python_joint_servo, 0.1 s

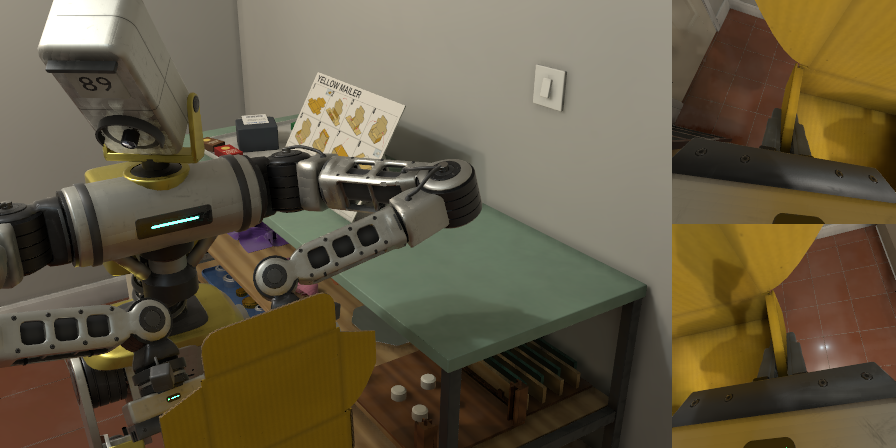R joints 95 37 -108 132 -137 80 -80, 420 -94 66, 62 6 -78, 8 -100 -1, 9. L joints 99 32 -112 136 -135 88 -66, 401 105 70, 64 5 -76, 8 -100 0, 10. Torso joints 349. Base. Camera 1163 -279 751, -81 43 -41, 48 88 -3
right.servo_j([1.664, 0.642, -1.885, 2.312, -2.383, 1.390, -1.397])
right.gripper.move(0.009)
left.servo_j([1.734, 0.564, -1.953, 2.369, -2.348, 1.530, -1.148])
left.gripper.move(0.010)
torso.move(0.349)
base.move(0.000, 0.000, 0.000)

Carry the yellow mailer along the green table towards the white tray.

right.servo_j([1.664, 0.636, -1.884, 2.305, -2.376, 1.390, -1.400])
right.gripper.move(0.008)
left.servo_j([1.732, 0.572, -1.955, 2.376, -2.360, 1.528, -1.142])
left.gripper.move(0.008)
base.move(-0.001, 0.000, -0.013)
